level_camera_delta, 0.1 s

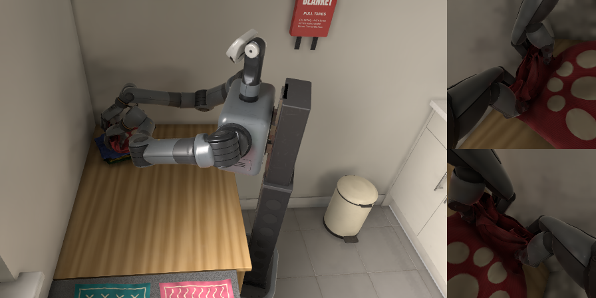R -466 1074 1355, -5 100 -3, -88 -5 -48, 10, tips 17 34 123, 25 60 125, 6 63 126, -14 58 121. L -418 1076 1254, -4 100 -2, 99 3 -15, 11, tips 17 -33 123, 25 -60 125, 6 -61 125, -14 -63 123. Base. Camera 1156, 5 65 76, 100 -8 0

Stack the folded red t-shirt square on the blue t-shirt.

R497498498498500502525t501486500i502514498m500510498r499512500 L497498497498500502525t500514500i502486499m500489499r500495498 B500500500
